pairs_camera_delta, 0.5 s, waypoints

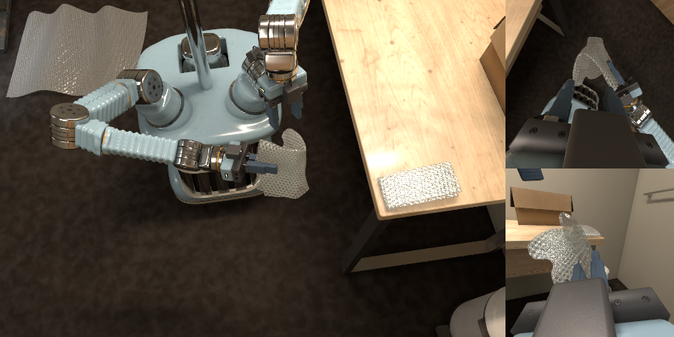R 51 -7 1147, 96 12 -24, -25 76 -60, 9. L 74 -117 1060, 11 64 76, -86 45 -25, 50. Camera 1930, -4 -40 -91

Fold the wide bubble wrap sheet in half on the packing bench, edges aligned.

R: position x=+1 y=-1 z=+0 rotation rx=-0.1 ry=+0.0 rz=+0.0 grip=-3 | L: position x=+21 y=-11 z=+40 rotation rx=-9.0 ry=-9.0 rz=+8.5 grip=+3
